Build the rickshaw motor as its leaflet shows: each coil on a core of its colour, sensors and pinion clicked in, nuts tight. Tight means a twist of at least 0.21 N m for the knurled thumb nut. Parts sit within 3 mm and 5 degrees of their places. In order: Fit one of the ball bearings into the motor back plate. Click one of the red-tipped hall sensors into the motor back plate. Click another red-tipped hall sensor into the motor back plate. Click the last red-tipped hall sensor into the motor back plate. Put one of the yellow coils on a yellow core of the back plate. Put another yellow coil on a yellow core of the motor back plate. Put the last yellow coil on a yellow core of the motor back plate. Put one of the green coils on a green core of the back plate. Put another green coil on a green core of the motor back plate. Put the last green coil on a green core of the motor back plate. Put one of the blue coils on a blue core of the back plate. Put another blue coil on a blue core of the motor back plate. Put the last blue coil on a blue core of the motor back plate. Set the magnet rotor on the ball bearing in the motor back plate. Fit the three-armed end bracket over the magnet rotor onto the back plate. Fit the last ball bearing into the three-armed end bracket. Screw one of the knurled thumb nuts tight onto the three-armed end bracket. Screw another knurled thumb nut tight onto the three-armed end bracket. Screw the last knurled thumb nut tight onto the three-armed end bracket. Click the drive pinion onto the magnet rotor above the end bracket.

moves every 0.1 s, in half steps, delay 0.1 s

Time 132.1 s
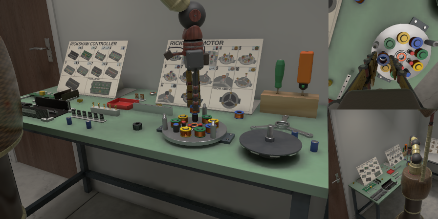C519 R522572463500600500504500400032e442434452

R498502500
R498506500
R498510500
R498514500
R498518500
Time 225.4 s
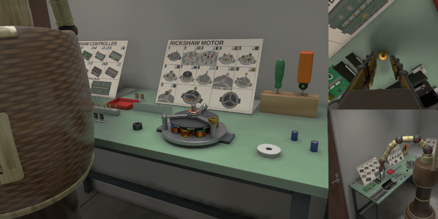C519 R394581556500600500544500410037e399423496

R504524499
R503528496
R502524498
R500512498
hold
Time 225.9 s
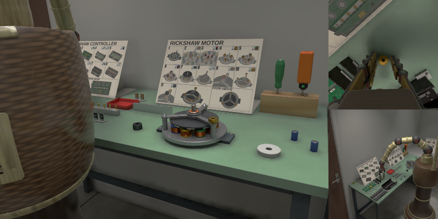C519 R394587556500600500544500410037e399428498

hold
R502496498500500500480
hold
hold
hold
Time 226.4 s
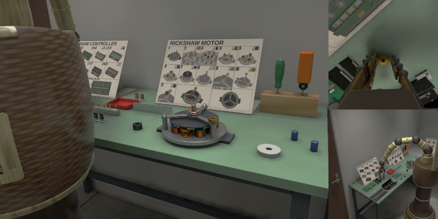C519 R394587556500600500544500410037e399429498

hold
hold
hold
hold
hold
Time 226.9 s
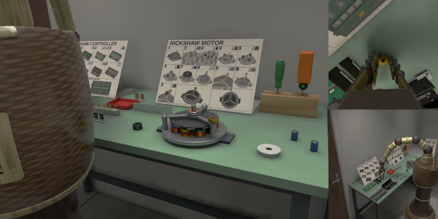C519 R394587556500600500544500410026e399429498

hold
R500482498
R505464495500496500500
R519440487500484500500
R538428473500472502500
